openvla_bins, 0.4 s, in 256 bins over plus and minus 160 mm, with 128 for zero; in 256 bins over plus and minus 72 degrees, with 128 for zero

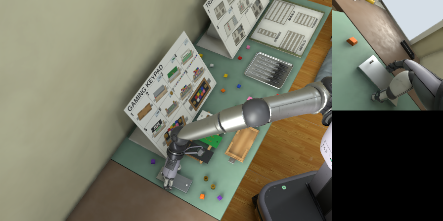R 31 260 1365, 10 52 85, -48 77 -42, 70, tips 13 -2 104, 20 81 105, 5 81 105, -8 34 56. Base. Camera 1312, -10 -52 -85

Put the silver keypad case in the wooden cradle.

128 128 128 128 128 128 149 128 138 128 128 118 127 128 118 129 128 128 128 128 128 128
